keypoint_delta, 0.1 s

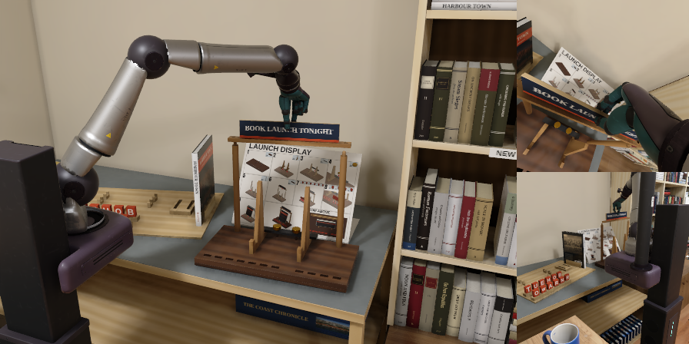R 87 392 1423, 0 100 0, 32 0 95, 3, tips 15 35 124, 25 52 126, 6 54 125, -10 43 56, -22 41 51. Base. Camera 802, 0 36 93, 100 1 0

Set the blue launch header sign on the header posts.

R498500501502500503499500495t506521492i496487495m500492496r500499500l500500500 B500500500
